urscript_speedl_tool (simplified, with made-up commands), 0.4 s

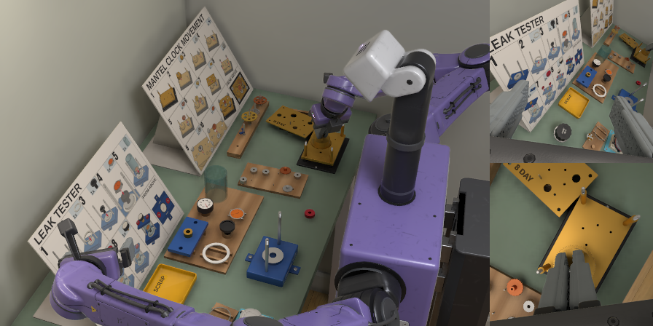R 198 1366 1690, -15 91 38, 95 2 32, 6. L -269 1117 1032, 2 50 87, 98 -16 7, 94. Base. Camera 1461, 0 66 75, 100 0 0

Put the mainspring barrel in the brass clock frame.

right: speedl(in_tool([-0.008, -0.001, 0.018, 0.00, 0.00, 0.00]), a=5)
right: rq_move(255)
left: speedl(in_tool([0.000, 0.000, 0.000, 0.00, 0.00, 0.00]), a=5)
left: rq_move(0)
set_base([0.000, 0.000, 0.000])
